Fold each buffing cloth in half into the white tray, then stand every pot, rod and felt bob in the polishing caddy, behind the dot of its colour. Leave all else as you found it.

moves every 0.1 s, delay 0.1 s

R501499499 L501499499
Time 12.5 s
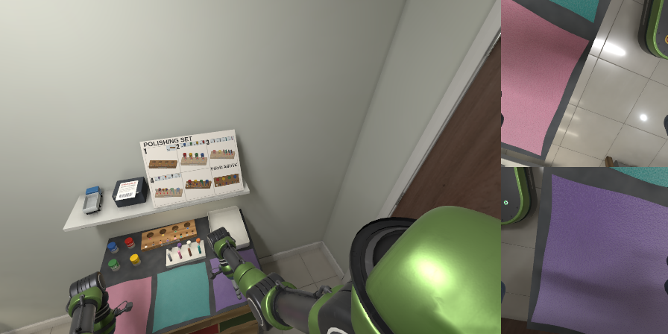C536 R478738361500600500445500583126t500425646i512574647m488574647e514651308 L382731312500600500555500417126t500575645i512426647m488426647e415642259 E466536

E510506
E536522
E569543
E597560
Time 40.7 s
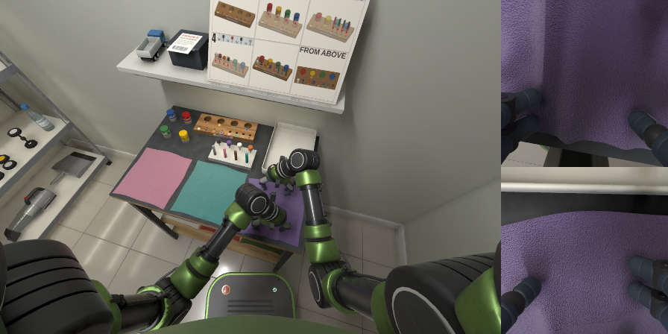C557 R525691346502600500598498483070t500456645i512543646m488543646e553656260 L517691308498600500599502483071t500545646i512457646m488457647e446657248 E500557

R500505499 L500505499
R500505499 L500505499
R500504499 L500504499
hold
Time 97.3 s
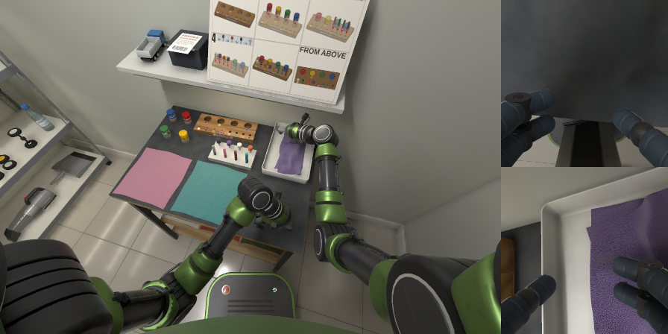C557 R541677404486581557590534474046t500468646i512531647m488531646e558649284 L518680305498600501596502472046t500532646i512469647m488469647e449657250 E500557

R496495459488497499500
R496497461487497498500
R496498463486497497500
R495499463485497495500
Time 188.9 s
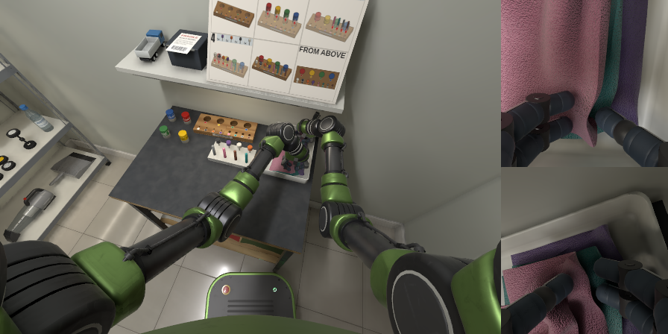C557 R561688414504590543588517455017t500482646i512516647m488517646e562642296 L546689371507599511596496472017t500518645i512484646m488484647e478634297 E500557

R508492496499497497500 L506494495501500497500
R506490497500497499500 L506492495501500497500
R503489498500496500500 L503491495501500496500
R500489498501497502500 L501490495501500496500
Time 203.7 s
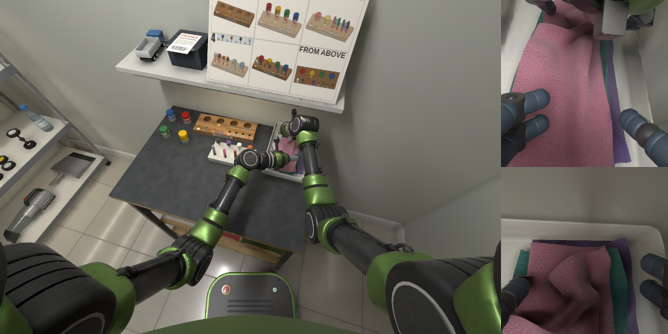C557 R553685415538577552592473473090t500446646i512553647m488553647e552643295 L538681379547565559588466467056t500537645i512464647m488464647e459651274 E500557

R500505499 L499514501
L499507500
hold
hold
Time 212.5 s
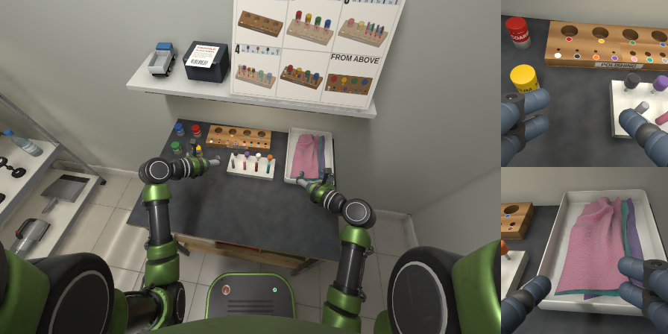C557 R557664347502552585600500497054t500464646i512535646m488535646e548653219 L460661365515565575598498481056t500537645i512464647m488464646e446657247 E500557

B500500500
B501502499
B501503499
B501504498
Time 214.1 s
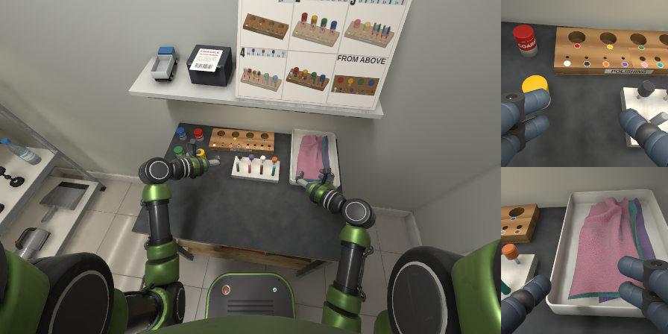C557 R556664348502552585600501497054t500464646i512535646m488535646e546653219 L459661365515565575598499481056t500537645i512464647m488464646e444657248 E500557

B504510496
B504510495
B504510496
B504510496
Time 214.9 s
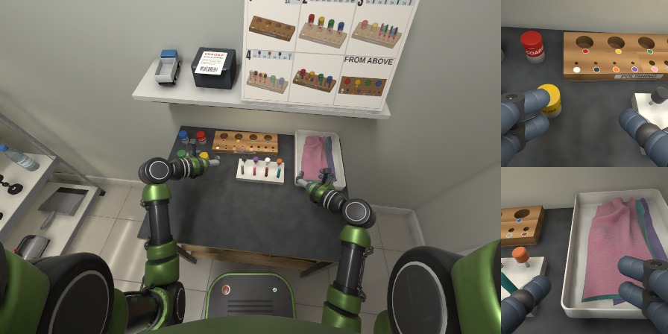C557 R556664348502552585600501497054t500464646i512535646m488535646e546653220 L459660365515565575598499481056t500537645i512464647m488464646e444657248 E500557

B503508496
B503508497
B503507497
B502506498
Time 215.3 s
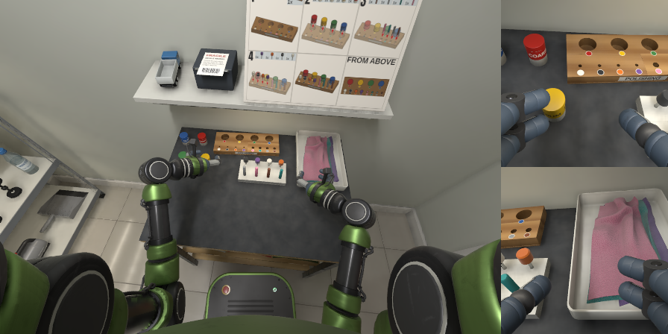C557 R556664348502552585600501497054t500464646i512535646m488535646e546653220 L459661365515565575598499481056t500537645i512464647m488464646e444657248 E500557

B502505498
B502504498
B502504498
B501503499
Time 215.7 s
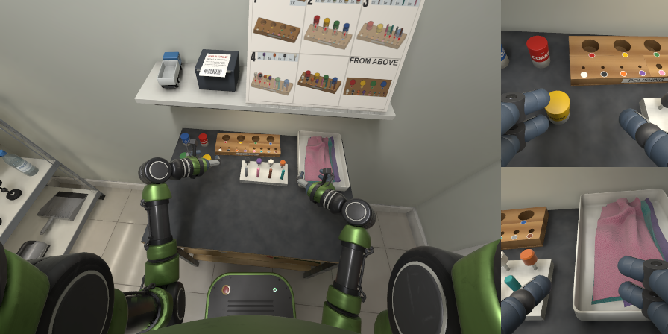C557 R556664348502552585600501497054t500464646i512535646m488535646e546653220 L459661365515565575598499481056t500537645i512464647m488464646e444657248 E500557

B500502499
hold
hold
hold
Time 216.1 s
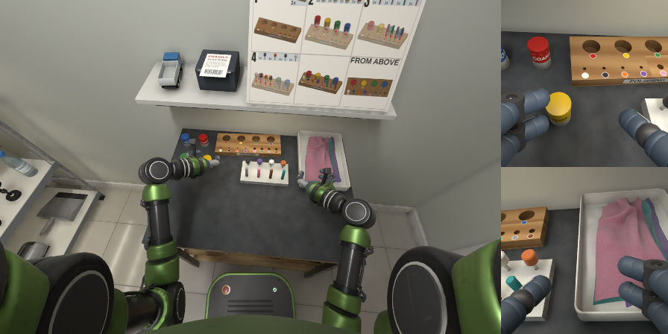C557 R556664348502552585600501497054t500464646i512535646m488535646e547653219 L459661365515565575598499481056t500537645i512464647m488464646e444657248 E500557

hold
hold
hold
hold
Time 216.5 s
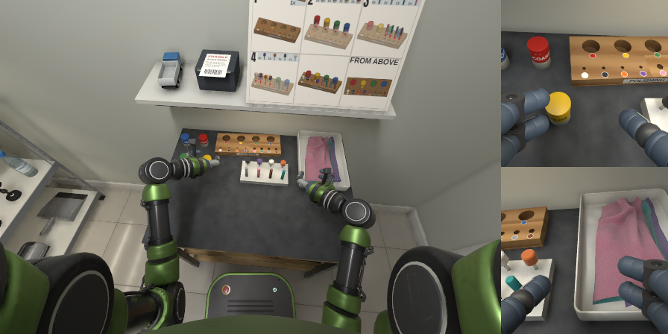C557 R556664348502552585600501497054t500464646i512535646m488535646e546653220 L459661365515565575598499481056t500537645i512464647m488464646e444657248 E500557

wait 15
B500503499
B499513494
B497529487
B496543481
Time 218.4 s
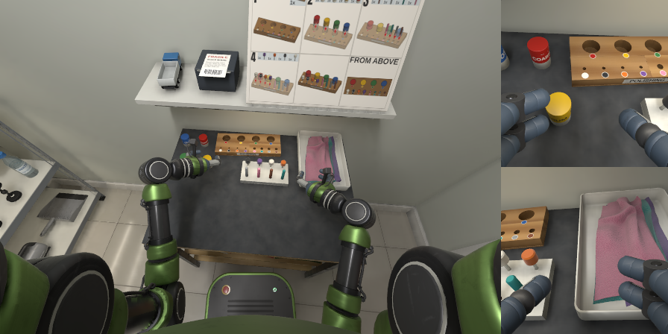C557 R555665348502552585600501497054t500464646i512535646m488535646e542653219 L458660365515565575598499481056t500537645i512464647m488464646e440657247 E500557

B495550478
B496549478
B496542481
B498528487
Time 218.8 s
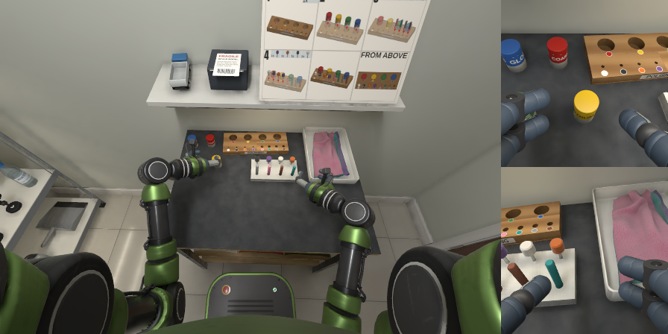C557 R557664348502552585600500497054t500464646i512535646m488535646e546653220 L460661366515564575598498481056t500537645i512464647m488464646e444657249 E500557

hold
hold
hold
hold
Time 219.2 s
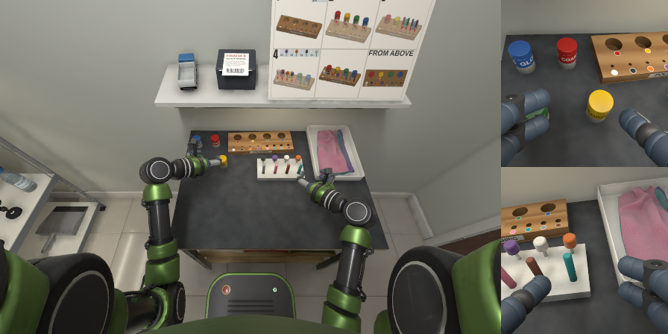C557 R557664348502552585600501497054t500464646i512535646m488535646e547653220 L460660365515565575598499481056t500537645i512464647m488464646e445657248 E500557

hold
hold
hold
hold
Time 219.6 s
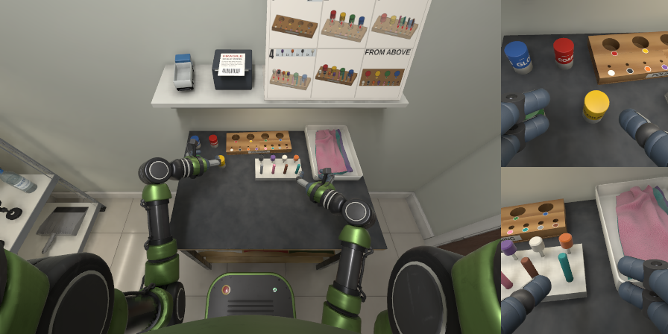C557 R556664348502552585600501497054t500464646i512535646m488535646e547653220 L459661365515565575598499481056t500537645i512464647m488464646e445657248 E500557

hold
hold
hold
hold
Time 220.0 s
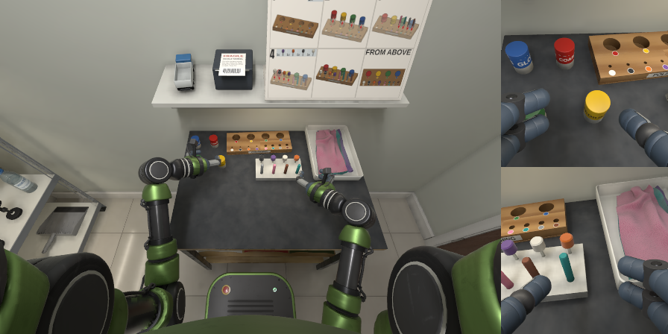C557 R556664348502552585600501497054t500464646i512535646m488535646e546653219 L459661365515565575598499481056t500537645i512464647m488464646e444657248 E500557

L497500501t500499500i500501500
L494500504t500496500i500503500m500503500
L488501510t500500501i500501500m500500501
L482502516501499501500t500501500m500501500
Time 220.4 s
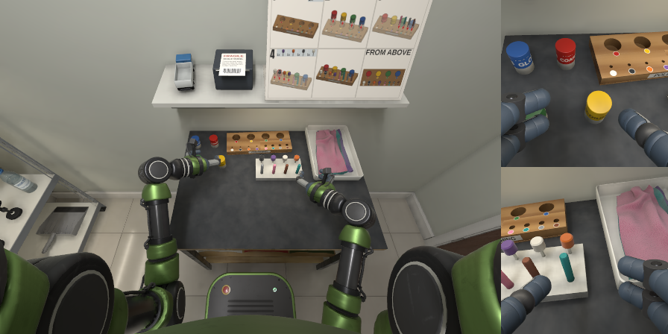C557 R556664348502552585600501497054t500464646i512535646m488535646e546653220 L458661366515565575598499481053t500535645i512465647m488465646e444657249 E500557

L476505521t500501500
L474506525
L473508527500499500500
L474509528
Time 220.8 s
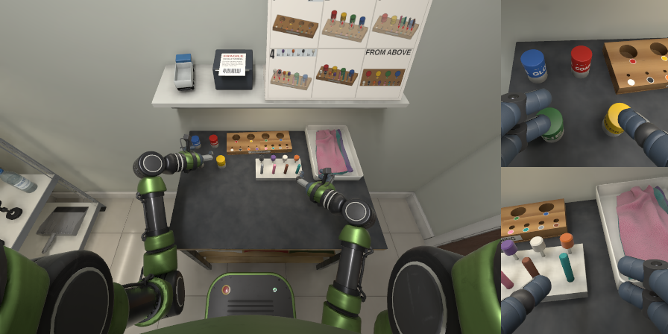C557 R556664348502552585600501497054t500464646i512535646m488535646e546653220 L450663374514564575598500482054t500536646i512465647m488465646e442656257 E500557

L476511528
L478513528
L479516528
L480518528
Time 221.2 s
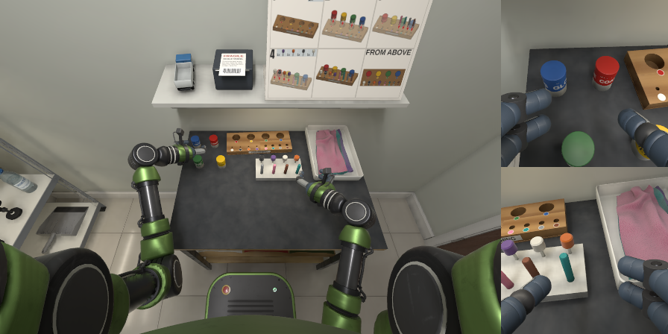C557 R556664348502552585600501497054t500464646i512535646m488535646e546653219 L442667384514564575598499482054t500536646i512465647m488465646e439655266 E500557

L483518527
L486517524
L490513518
L494510511
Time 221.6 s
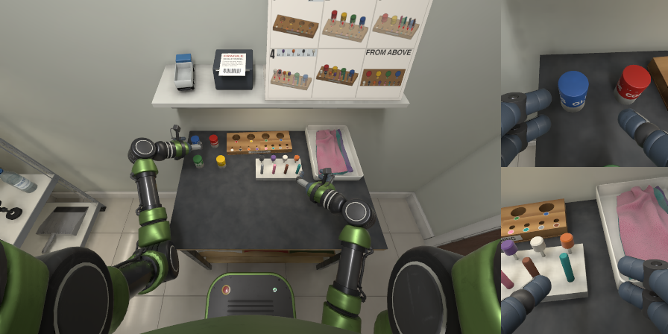C557 R556664348502552585600501497054t500464646i512535646m488535646e546653219 L436673393514564575598499482054t500536646i512465647m488465646e436652274 E500557

L497504505
hold
L500499500
hold
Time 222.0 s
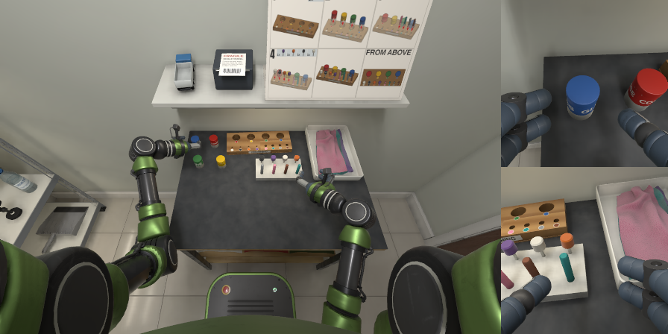C557 R556664348502552585600501497054t500464646i512535646m488535646e546653219 L435675396514564575598500483054t500536646i512465647m488465646e435652275 E500557

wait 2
L501502501
L501504503
L501508507
L502511511
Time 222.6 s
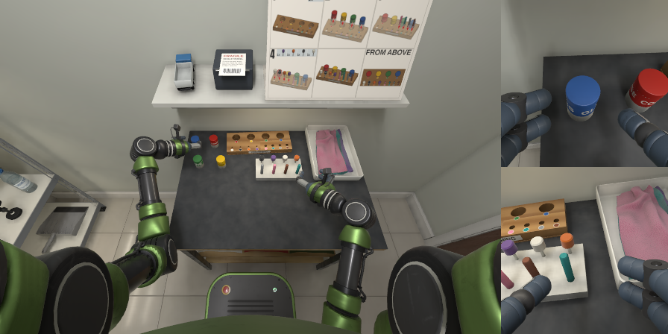C557 R556664348502552585600501497054t500464646i512535646m488535646e546653219 L435677397514564575598500483054t500536646i512465647m488465646e435652276 E500557

L502513513
L503514514t500499500
L503514514t500496500i500503500m500503500
L503513513t500497500
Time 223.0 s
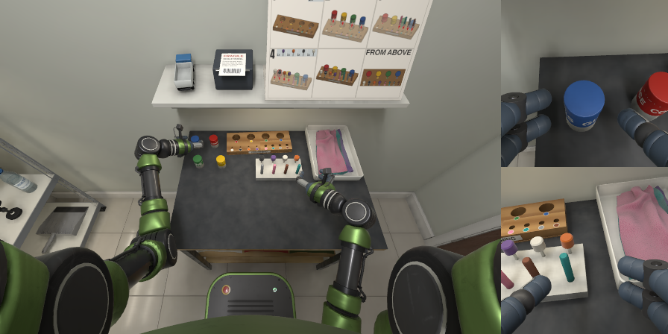C557 R556664348502552585600501497054t500464646i512535646m488535646e546653219 L436681401514564575598499482053t500536646i512465647m488465646e435650279 E500557

L502511510t500494499i500505500m500505500
L501508507t500499500i500501500m500501500
L501504504t500501500
hold
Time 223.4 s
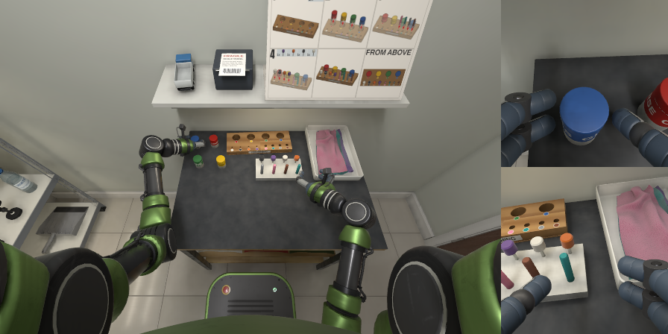C557 R556664348502552585600501497054t500464646i512535646m488535646e546653219 L436685405514564575598500483046t500532645i512469647m488469646e434649282 E500557

hold
L500499499
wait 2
Lt500495500i500505500m500505500
hold
Lt500495500i500505500
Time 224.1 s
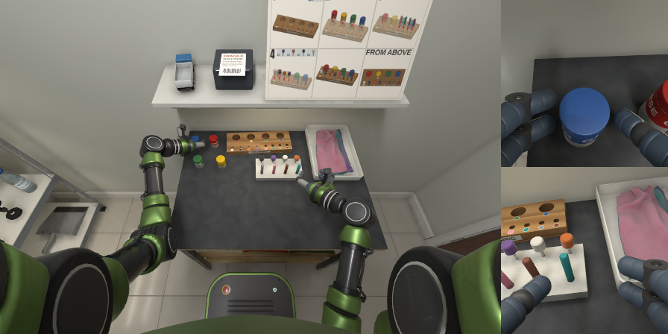C557 R556664348502552585600501497054t500464646i512535646m488535646e546653219 L436685405514564575598500483041t500530645i512471647m488471646e434649283 E500557

Lt500495500i500505500m500505500
Lt500495500i500505500
Lt500495500i500505500m500504500
Lt500501500i500501500m500505500
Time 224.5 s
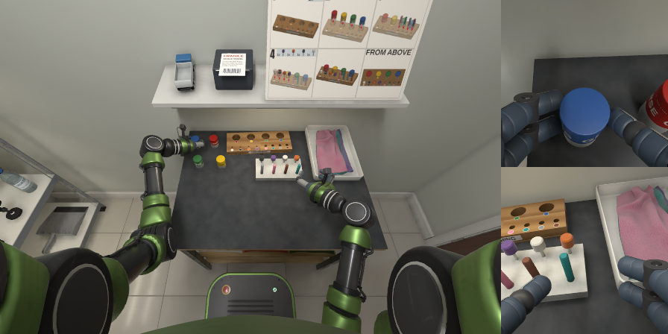C557 R556664348502552585600501497054t500464646i512535646m488535646e546653219 L436685405514564575598500483033t500525646i512476647m488476646e434649283 E500557

Lt500499500i500501500m500501500
Lt500493498i500505498m500503499
Lt500487496i500509497m500506498
Lt500486495i500511497m500509497
hold
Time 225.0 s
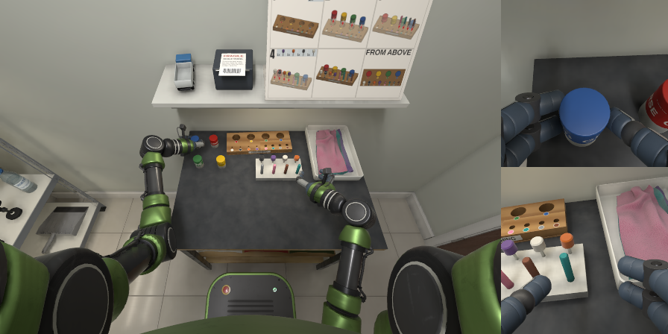C557 R556664348502552585600501497054t500464646i512535646m488535646e546653219 L436685405514564575598500483030t500523645i512476646m488477646e434649283 E500557

Lm500509497
Lt500489497
hold
hold
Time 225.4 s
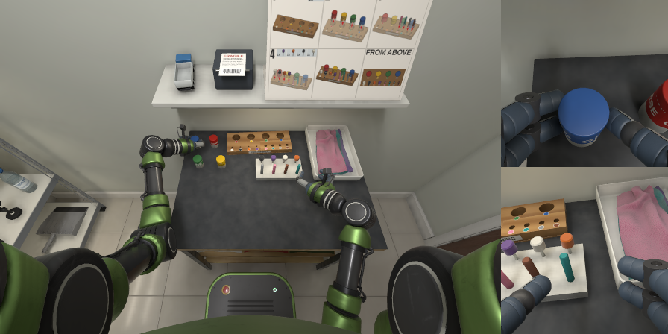C557 R556664348502552585600501497054t500464646i512535646m488535646e546653219 L436685405514564575598500483029t500523645i512476647m488477646e434649283 E500557

L500495499
L500490499
L500481499
L501474499
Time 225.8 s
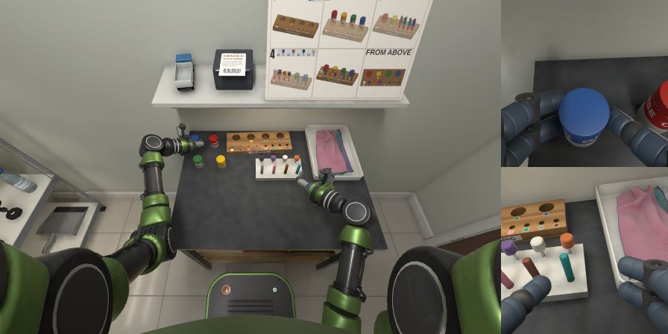C557 R556664348502552585600501497054t500464646i512535646m488535646e546653219 L436683405514564575598500483030t500523645i512476647m488477646e434649283 E500557

L503468499
L508467497
L522469495
L537474493
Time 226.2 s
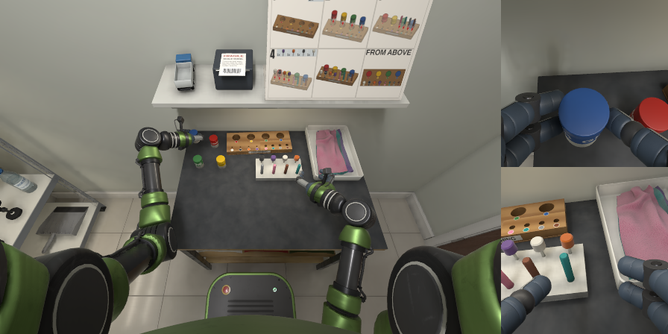C557 R556664348502552585600501497054t500464646i512535646m488535646e546653219 L439672405514564575598500483030t500523645i512476647m488477646e435649283 E500557

L547483494
L550491496
L550497499
L550500500
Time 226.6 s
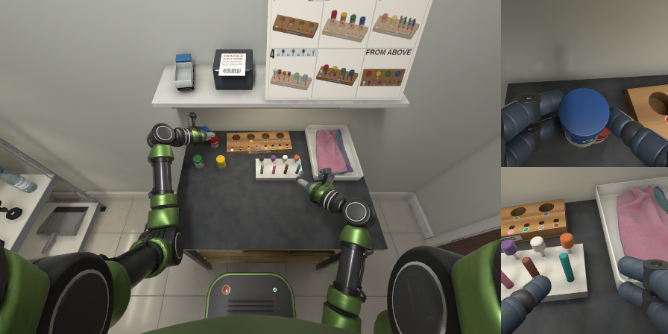C557 R556664348502552585600501497054t500464646i512535646m488535646e546653219 L455668403513564575598500483030t500523645i512476647m488477646e440650281 E500557

L549501501
L549502502
L548503504501501500500
L548504506501502500500
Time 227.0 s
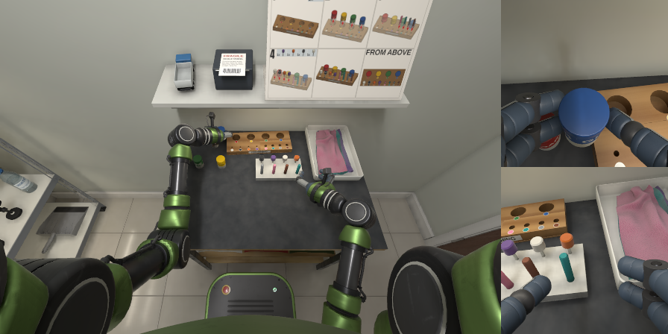C557 R556664348502552585600501497054t500464646i512535646m488535646e546653219 L472669404514564575598500483030t500523645i512476647m488477646e445650281 E500557

L547505508500503500500
L547505509500504500500
L547503509500504500500
L547502508500504500500
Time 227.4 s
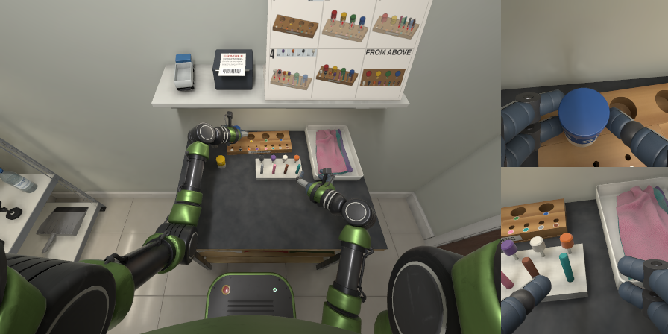C557 R556664348502552585600501497054t500464646i512535646m488535646e546653219 L488671408516564575598500479030t500523645i512476647m488477646e450648285 E500557

L547501508500504500500
L548500509500504500500
L548499509501504499500
L548499509500504499500
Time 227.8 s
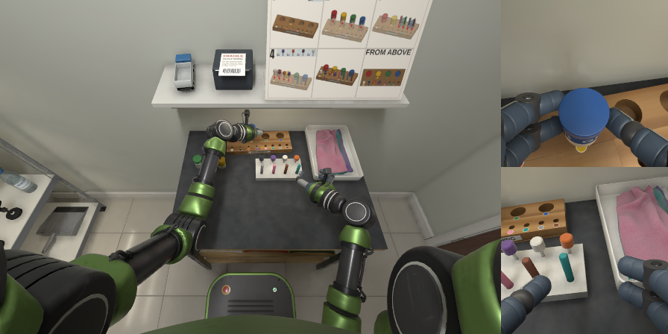C557 R556664348502552585600501497054t500464646i512535646m488535646e546653219 L503672411519565574597500475030t500523645i512476647m488477646e454646289 E500557

L547500508500503500500
L547500508500503500500
L546502506
L544504505
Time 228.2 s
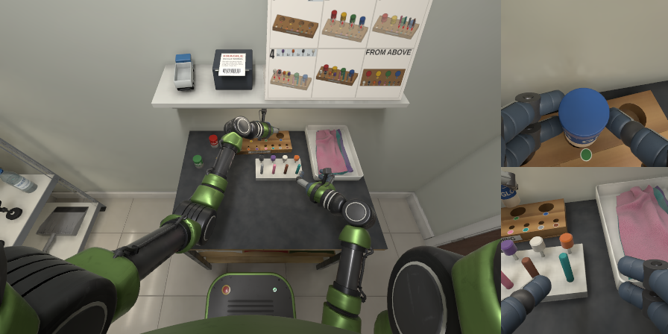C557 R556664348502552585600501497054t500464646i512535646m488535646e546653219 L521672414522564573596500471030t500523645i512476647m488477646e463639297 E500557

L538507503
L531508502
L522507501
L515505500
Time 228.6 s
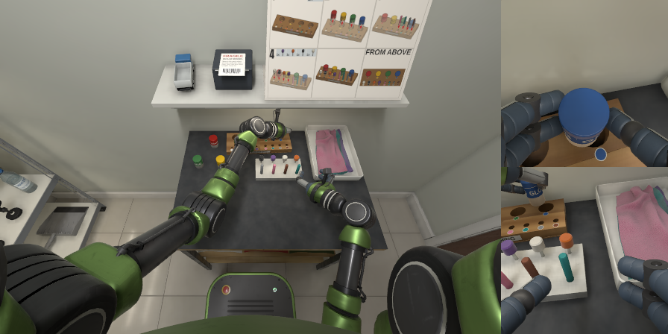C557 R556664348502552585600501497054t500464646i512535646m488535646e546653219 L533675415522564573596500471030t500523645i512476647m488477646e469635301 E500557

L507502499
hold
L500499499
hold
hold
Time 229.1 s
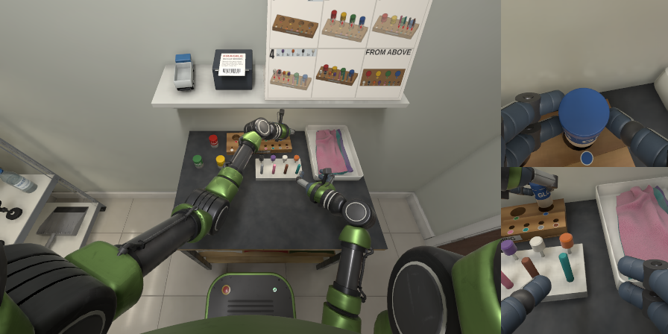C557 R556664348502552585600501497054t500464646i512535646m488535646e546653219 L535676416522564573596500471030t500523645i512476647m488477646e470634301 E500557

L499500499500500501500
L499501499499500502500
L499502499499500502500
L499503499
L499504499500500501500
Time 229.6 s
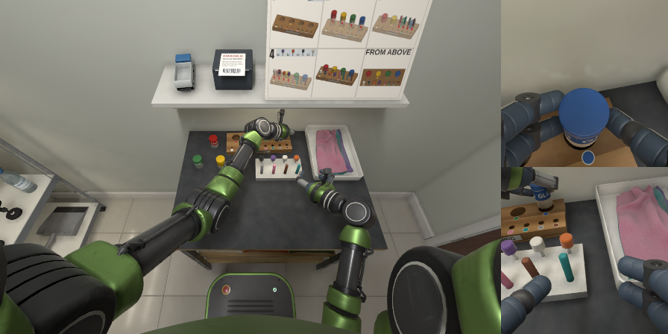C557 R556664348502552585600501497054t500464646i512535646m488535646e546653219 L535677416521565573596502471030t500523645i512476647m488477646e470634302 E500557

L499505499
L499507499
L500508499
L500509499
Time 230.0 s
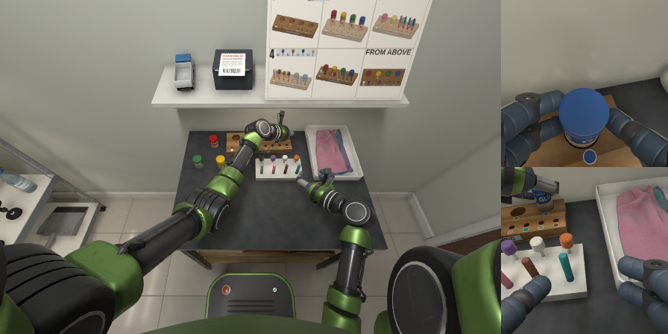C557 R556664348502552585600501497054t500464646i512535646m488535646e546653219 L535680416521566573596502471030t500523645i512476647m488477646e470633302 E500557

L500508499
L499507499
L499506499
L499504499
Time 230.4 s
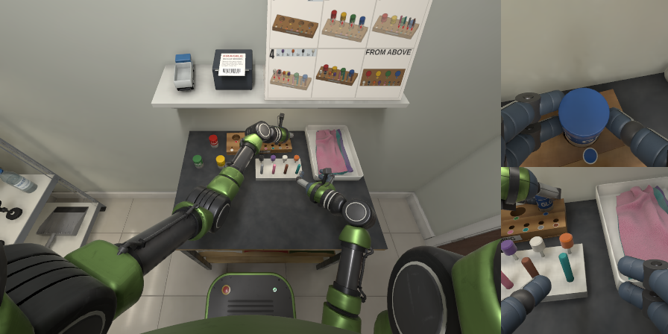C557 R556664348502552585600501497054t500464646i512535646m488535646e546653219 L535683416521566573596502471030t500523645i512476647m488477646e471633302 E500557

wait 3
Lt500492498i500509498m500507498
Lt500497499i500503499m500503499
Lt500501500i500499500m500499500
Lt500502500i500498500m500498500
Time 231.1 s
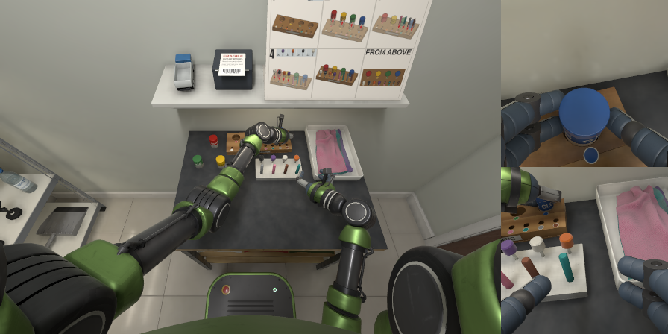C557 R556664348502552585600501497054t500464646i512535646m488535646e546653219 L535683416521566573596502471032t500525645i512475647m488476646e471633303 E500557

Lt500503500i500497500m500497500
Lt500504500i500496500m500496500
Lt500508500i500493500m500493500
hold
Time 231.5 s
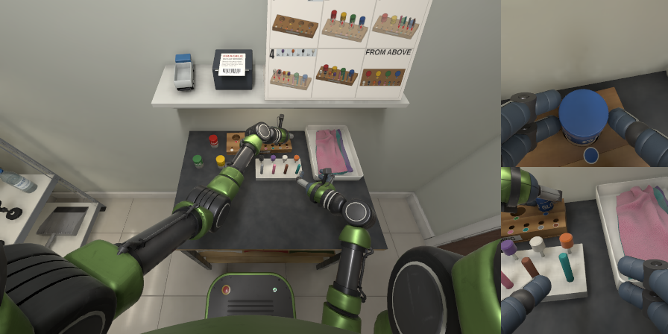C557 R556664348502552585600501497054t500464646i512535646m488535646e546653219 L535683416521565573596502471041t500530645i512471647m488472646e471633303 E500557

hold
hold
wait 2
L499496497t500500501
L499492494
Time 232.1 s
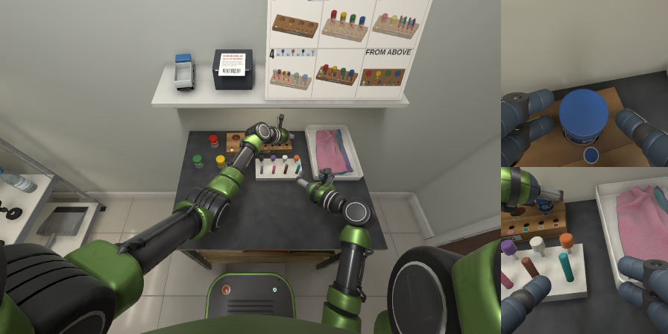C557 R556664348502552585600501497054t500464646i512535646m488535646e546653219 L535683416521566573596502471049t500534645i512467647m488468646e471633302 E500557

L497486490m500499500
L495480486
L490476481
L484477477500499499500
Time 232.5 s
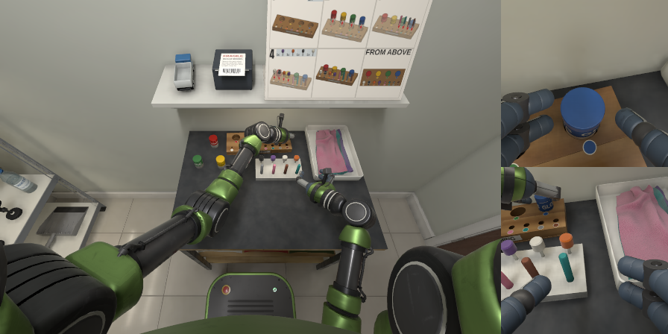C557 R556664348502552585600501497054t500464646i512535646m488535646e546653219 L534679412521566573596502471050t500534646i512467647m488467646e469637298 E500557

L473479475501498499500
L464481474501498498500t500502500i500498500m500498501
L458486475501498498500
L456490476501497498500m500498500
